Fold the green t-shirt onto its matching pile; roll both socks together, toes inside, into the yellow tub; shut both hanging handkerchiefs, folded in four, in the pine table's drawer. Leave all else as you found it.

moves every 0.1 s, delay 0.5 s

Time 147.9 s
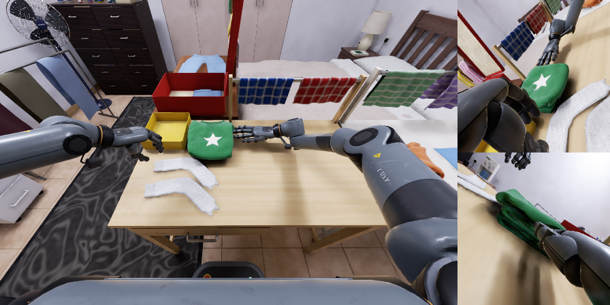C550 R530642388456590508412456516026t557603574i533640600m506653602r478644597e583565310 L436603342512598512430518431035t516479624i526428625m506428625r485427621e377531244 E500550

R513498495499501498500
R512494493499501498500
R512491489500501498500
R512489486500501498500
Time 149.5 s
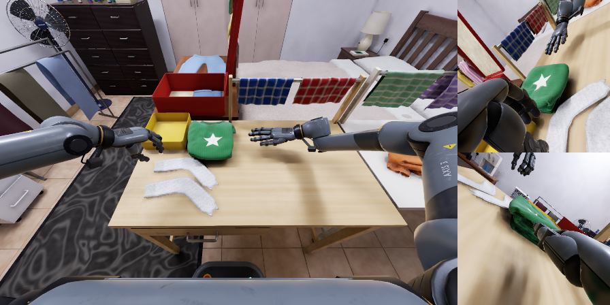C550 R548635377463593508409462520027t557603574i533640600m506653602r478644597e602549302 L436603342512598512430518431035t516479624i526428625m506428625r485427621e377531244 E500550

Rt479416544i497473517m500470517r503473519
Rt445418530i498480511m500470511r503473517
Rt450445511i499489505m500480505r502479511
Rt464464499r501489505
R504510501t475469492
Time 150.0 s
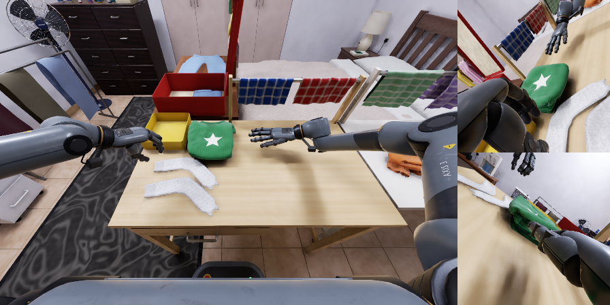C550 R548635377463593508409462520031t570594580i532635606m506649606r478643598e602549302 L436603342512598512430518431035t516479624i526428625m506428625r485427621e377531244 E500550

R505511502t481471490
R504507500500501498500t481474489r500499500
R502501496500502497500t484481490
R498491493500502497500
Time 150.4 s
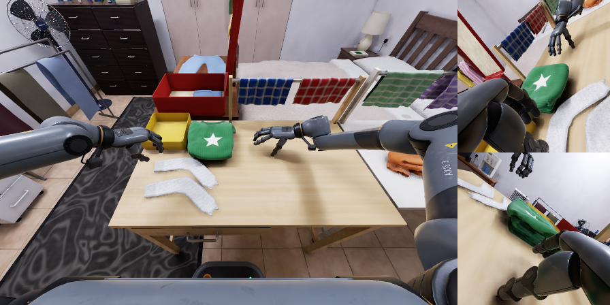C550 R547632378463592508410462520082t540510626i529607623m506611624r482612619e602548303 L436603342513598513430518431035t516479624i526428625m506428625r485427621e377531245 E500550

R495481492500502497500t498499499
R493477491500502496500t508506504e510482489
R493478491499502496500t511509505
R494479492499503496500t509509505
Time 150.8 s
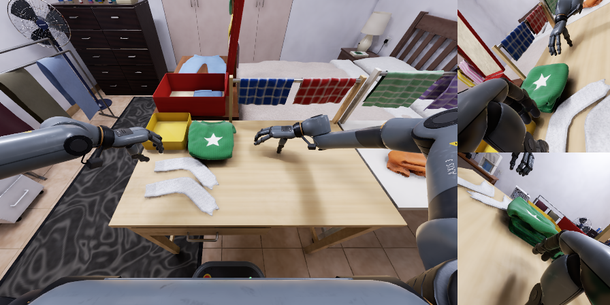C550 R548632377466594508409465521096t514483620i529606623m506607624r482607621e602546302 L436603342513598512430518431035t516479624i526428625m506428625r485427621e377531245 E500550

R494480493499503496500
R494483494499502496500e504488493
R496487495499502496500
R498493497t500501500
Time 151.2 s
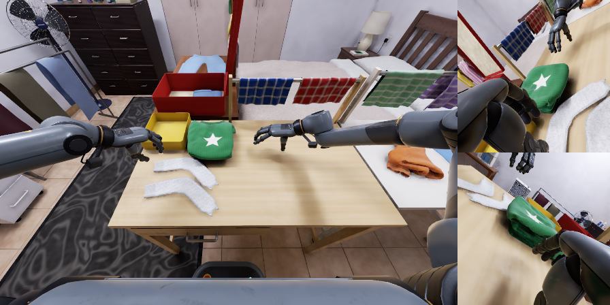C550 R546626373472596508408471525096t508477617i529606623m506607624r482607621e606539298 L436603342512598512430518431035t516479624i526428625m506428625r485427621e377531244 E500550

hold
hold
hold
R500500500
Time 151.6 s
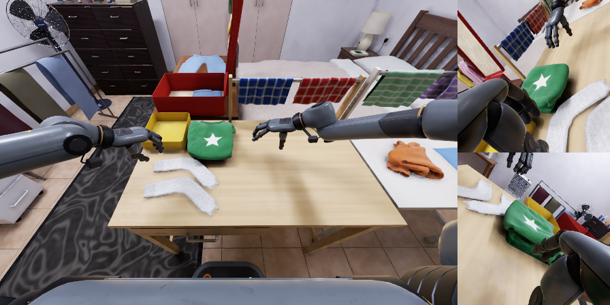C550 R543617370479597508407477529096t517486622i529606623m506607624r482607621e608531294 L436603342512598512430518431035t516479624i526428625m506428625r485427621e377531244 E500550

hold
hold
L498500500
L492499502500499502500
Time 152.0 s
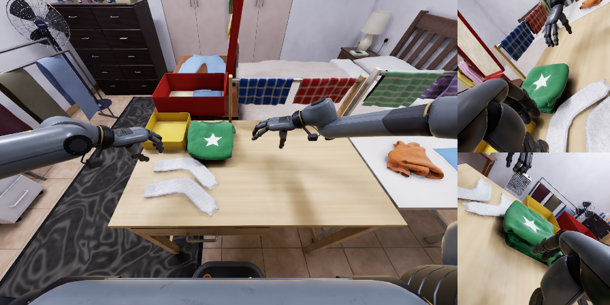C550 R543616369481598508407479530096t517487622i529606623m506607624r482607621e608530293 L436603342512598512430517431035t516479624i526428625m506428625r485427621e377531244 E500550

L484498505501499503500
L476498507502500504500e496515493
L470498508502500504500e494524490
L467500508501501505500e494528491
L468504506500502505500e496530497
L472508506499504504500e497535501
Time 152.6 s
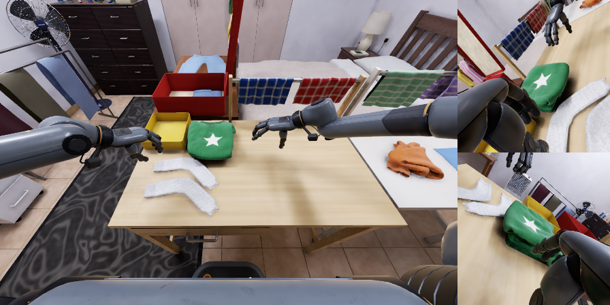C550 R543616369480598508407479530096t517487622i529606623m506607624r482607621e608530293 L435603343511599512430517430035t516479624i526428625m506428625r485427621e376531244 E500550

Re500500500 L478512506498506503500e499541506
L487515506497510502500e502544513
L498519506496513502500e505542519
L508520507496515501500e508539525
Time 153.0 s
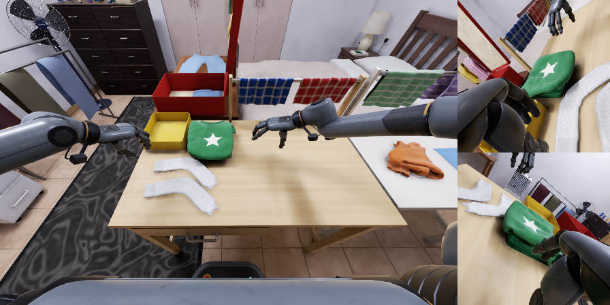C550 R543616369480598508407479530096t517487622i529606623m506607624r482607621e608530293 L422602346505599515429514431035t516479624i526428625m506428625r485427621e374540240 E500550

L517519508496518500500e511536529
L524516508497519500500e513530531
L527513507497519501500e515525532
L526509506497518501500e515520530
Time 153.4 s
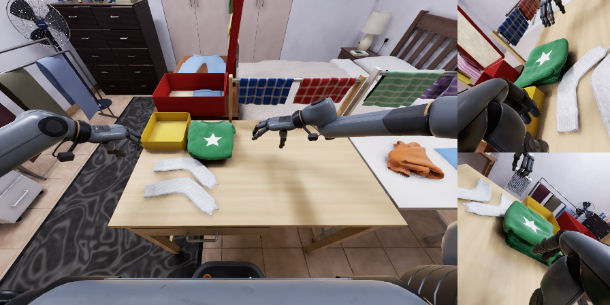C550 R543616369481598508407479530096t517487622i529606623m506607624r482607621e608530293 L412607348502599512422509438035t516479624i526428625m506428625r485427621e374558243 E500550

L524506505498515500500e514514526
L519504504499512500500e511509519
L512502502500508500500e507505513
L505501500500504500500
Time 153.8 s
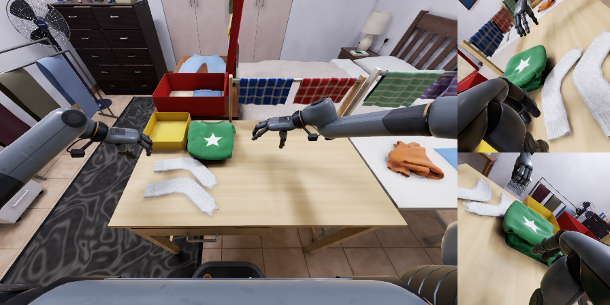C550 R543616369481598508407479530096t517487622i529606623m506607624r482607621e608530293 L419616351504600505408506460035t516479624i526428625m506428625r485427621e379574255 E500550

L502500500
hold
hold
hold
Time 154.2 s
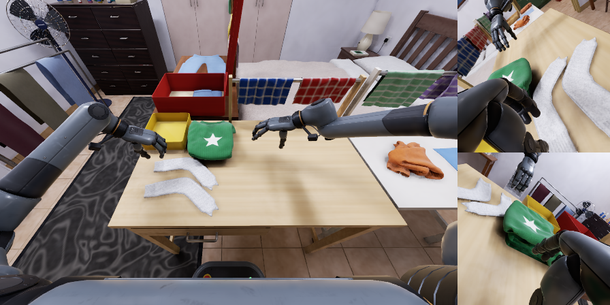C550 R543616369481598508407479530096t517487622i529606623m506607624r482607621e608530293 L429619353504600501402504483035t516479624i526428625m506428625r485427621e385581266 E500550

hold
R497500497499503499500t500503501i500498501m500497500r500497500
R494500494498505498500t500505502i499495501 Li500499500m500499500r500499500
R489499491498506498500t500505502m500495500r500495500
R484499487499507498500t500506501i500496500m500495500r500495500
R480500483499506498500i500499499m500495500r500495500
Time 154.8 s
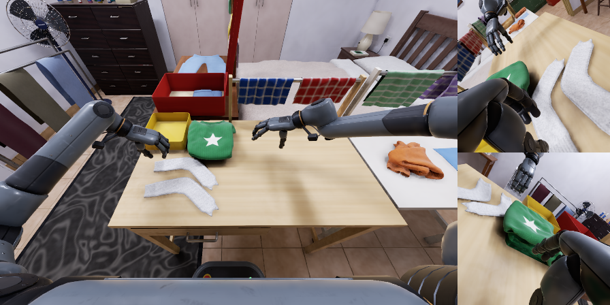C550 R543616369481598508407479530096t517487622i529606623m506607624r482607621e608530293 L431619354504600501401504486035t516479624i526428625m506428625r485427621e386581268 E500550

R477500480499506498500t500505500i500501498m500494500r500495500 Lt501501500
R474500477498506497500t500504500m500495500r500495500
R472499476498506497500t500505500i500499498m500495500r500495500 Li500499500m500499500
R470500476499506498500t500504500i500497499m500495500r500495500
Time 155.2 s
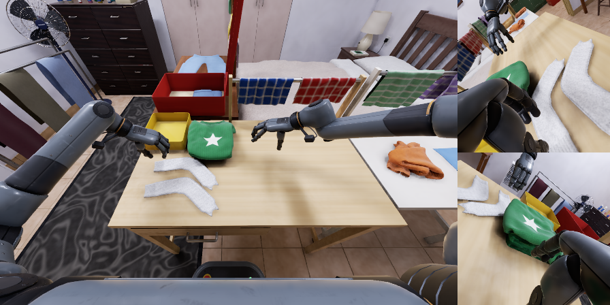C550 R540616367483598507409482536094t517491623i528599626m506604624r482603621e608528293 L431619354504600501401504486036t516479624i526427625m506427625r485427621e386581268 E500550

R468500476499506498500t500504500i499495500m500495500r500495500 Lt500501500r500499500
R468500477499506498500t500504500i499494500m500495500r500496500
R469500479499506498500t500505500i500497500m500499500r500495500
R470500481499506498500t500516500i499491501m500496500r500495500
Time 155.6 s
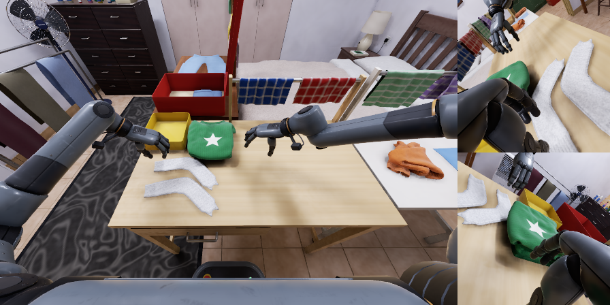C550 R530616359487599506412486545082t517498624i528596625m506597624r483596621e607523292 L431619354504600501401504486037t517480624i526427625m506427625r485426621e385581268 E500550

R472500484498506498500t500503500i500495500m500495500 Li500499500m500499500r500499500
R474500488498506498500t500502500i500495500m500495500r500496500
R476501491499506498500t500500499i500496499m500495500r500495500
R478502494500505498500t500503500i500498500m500499500 L500501500
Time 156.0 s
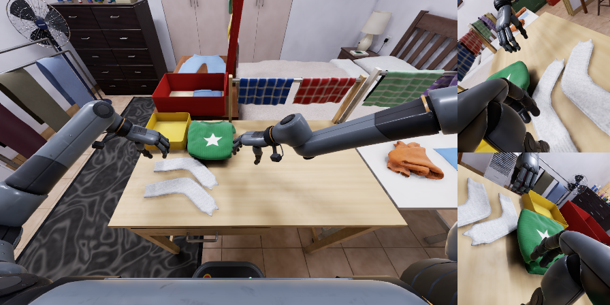C550 R517616348491599505416490554071t517503624i528591625m506590624r484590621e602519295 L431619354504600501401504486038t517481624i526426625m506426625r485426621e386581268 E500550

R479503496500503499500t500513499i499493500m500497500r500497500e479499511 L500503500
R480506498500503500500t499500500i500499500m500499500e480503511 L500505501
R480509499500503500500t500508499i500494500m500496500r500498500 L500507502
R480510499500503500500t500497500i500500501m500496500 L500508502
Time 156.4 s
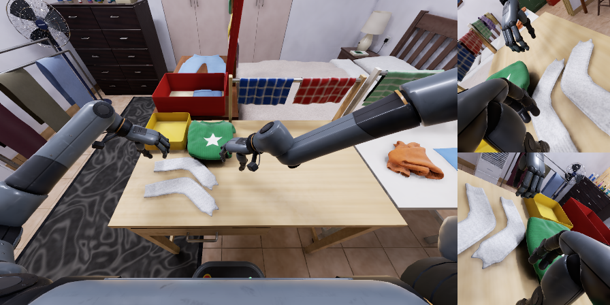C550 R505616341495600503422494562058t517510624i527584625m506586624r484585621e593516300 L431619354504600501401504486039t517481624i526425625m506425625r485425621e386581268 E500550

R480510498500503500500t500499500i500499500m500498500r500497500 L500509502
R481511498500503500500m500498500r500498500 L500510502
R483511498500503500500t500500501i500498499m500497500r500498500 L500510502
R485510499500503500500t500503500i500497500m500499500 L500509501
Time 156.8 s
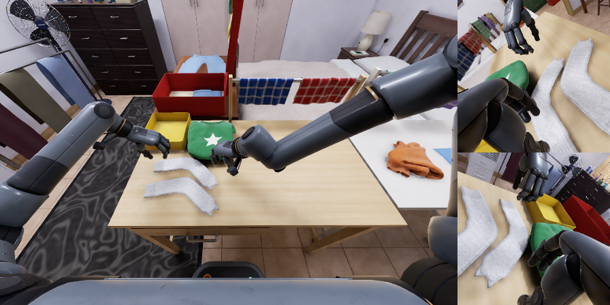C550 R495618339497600502426496567046t517518623i526579625m506582624r484581621e584515305 L431620354504600501401504486040t517481624i526425625m506425625r485425621e386581268 E500550

R488509499500502500500t501509499i500494500m500498500r500497500 L500508501
R492506499500502500500t500502500i500499500m500499500r500498500 L500506501
R495503500500503500500t500509499i500496500m500496500e490500502 L500503501
R497502499t499496500i500502500m500498500e493499501
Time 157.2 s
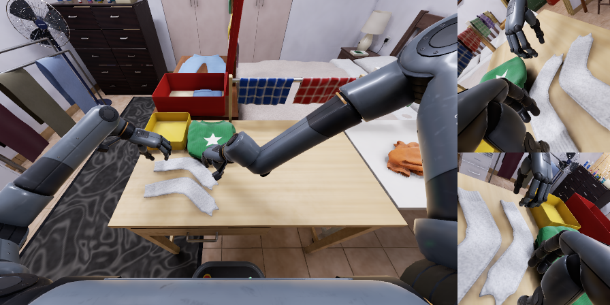C550 R486623338497600502429496570045t517517623i526577625m506579624r485578621e575520310 L431624355504600501401504486040t517481624i526425625m506425625r485425621e387583269 E500550

Rt500496500e498499500
hold
hold
R500502500 L500502500
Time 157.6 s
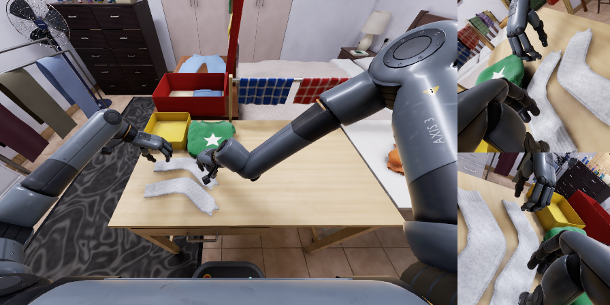C550 R481626338497600502432497573036t517522623i526573625m506577624r485576621e570523313 L431628355504600501401504486040t517481624i526425625m506425625r485425621e388584269 E500550

R500506500 L500505500
R500509499 L500509499
R500511499 L500511499
R500511499 L501511499
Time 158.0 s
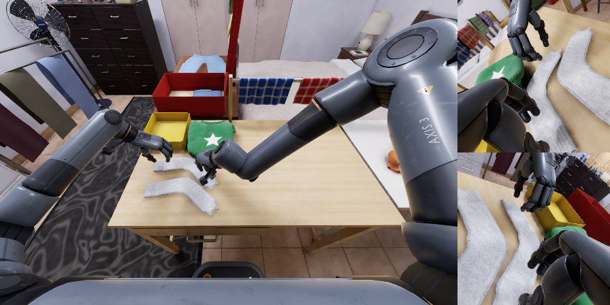C550 R480627338497600502433497574039t517519623i526575625m506575624r485576621e568523313 L431628356504600501401504486040t517481624i526425625m506425625r485425621e388584269 E500550

R500510499 L501510500
R500507499 L500507500
R500505500 L500505500
R500504500 L500504500
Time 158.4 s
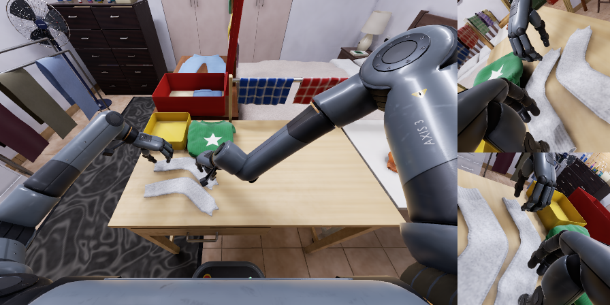C550 R480629338497600502433497574039t517519623i526575625m506575624r485576621e568525314 L431630356504600501401504486040t517481624i526425625m506425625r485425621e388585269 E500550

R500503500 L500503500
R500502500 L500502500
R500502499
L500501500t500501500
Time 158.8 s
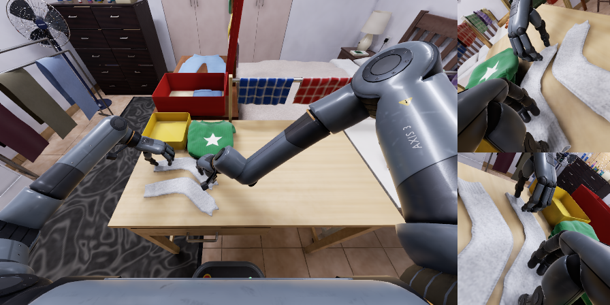C550 R480634338497600502433497574039t517519623i526575625m506575624r485576621e568529315 L431635355504600501401504486040t517481624i526425625m506425625r485425621e389587268 E500550

hold
hold
R500500500500500499500 L500501500500500501500
Rt500502500i500498500m500498500r500497500 L500502500t500498500i500502500m500502500r500502500
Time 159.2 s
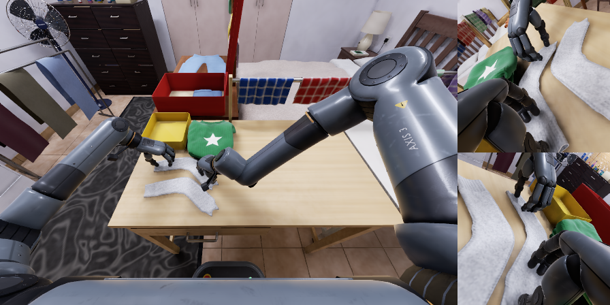C550 R480635338497600502433497574039t517519623i526575625m506575624r485576621e568531315 L431636355504600501401504486040t517481624i526425625m506425625r485425621e389587269 E500550

R499501501499500499500t500508499i500496499r501494500 L501502500t500493499i500504500r501506500
R499501502t501518497i499490499m500495499 Lt501484497i499509499m500505499
R499500502t502528492i499484497m500492498r500496500 L502501500t502473493i499514497m500508498r500505500
R499500502t503529489i499483495m500490497r500496500 L502501500t503470489i499518495m500511497r500504500
R499500502t502519493i499487496m500491498r501494500 L503500500t502480492m500509498r500505500
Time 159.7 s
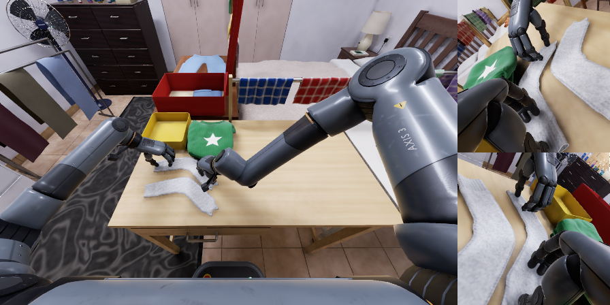C550 R480635338498600502433497574039t517519623i526575625m506575624r485576621e568531315 L431636356503600501401503486040t517481624i526425625m506425625r485425621e389587269 E500550

R499499501t501506499i500494499m500494499r501494500 Lt501492498i499507498m500506499r501506500
R498499501t500500502i500496500m500497501r501494500 L502499500t500497500i500506499m500503500r500505500
R498500502t498480508i500506503m500503503r500500499 L502500501r500504499
Rr500502500 L502500501t500499501m500502501r500504499
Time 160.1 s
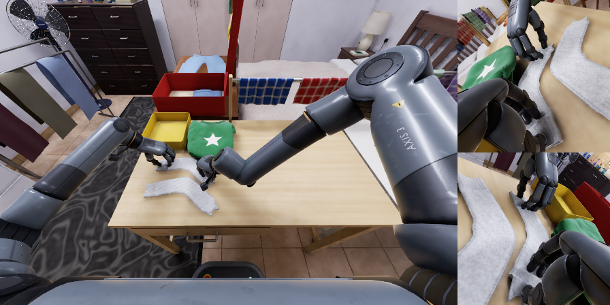C550 R480636338499600501433499574014t518536620i525565623m506569623r485570621e567530315 L431636355503600501401503486017t518466621i525434624m506430624r485431621e389587269 E500550

R499500501t499487505i500503502m500501502r500500501 L502500500t500498500i499507498m500502500
R498500501t500497501r500499500 L502500500t501496499i499508498m500503500r500503500
R498500501t500502500i500498500m500498500r500497500 L502500500t501492497i499509497m500504499
Rt501507498i500497499r501494499 L502500500t502485493i499513495m500505498r500502500
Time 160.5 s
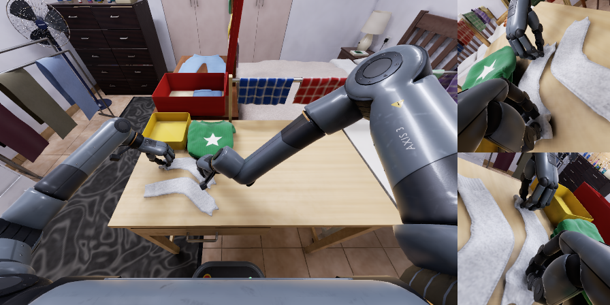C550 R479635339499600501433498574000t518548617i525558622m506560622r486563621e566530315 L432636355503600501401503486000t518454618i525439623m506439622r486437621e390587269 E500550

R499500501t501516495i499493497m500496498 L502500500t502483492i499515495m500506498
R499500502t503525490i499487495m500493497 L502500500t503481491i499516494m500506498r500502500
R498500502t504528486i499485493m500492496 L502500500t503481490i499517493m500507497
Rt503520489i499488495r500499500 L502500500t503480490i499518493r500502500
